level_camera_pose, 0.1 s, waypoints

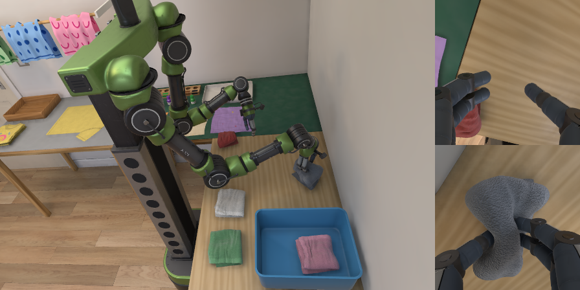R 234 976 880, 0 100 0, -74 0 -67, 18, tips 0 -18 146, 12 17 147, -12 17 147. L 12 952 1144, 2 100 -7, 24 -7 -97, 42, tips 0 30 145, 12 -29 147, -12 -29 147. Base. Camera 1062, -11 66 74, 99 17 0
R559744470500600500426500433018t500500500i500500500m500500500 L503738536502600493524493403042t500500500i500500500m500500500 B500500500

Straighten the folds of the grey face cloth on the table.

R561750472500600500424500436016t500501500i500498499m500498499 L503738536502600493524492403042t500501500i500499500 B499500500
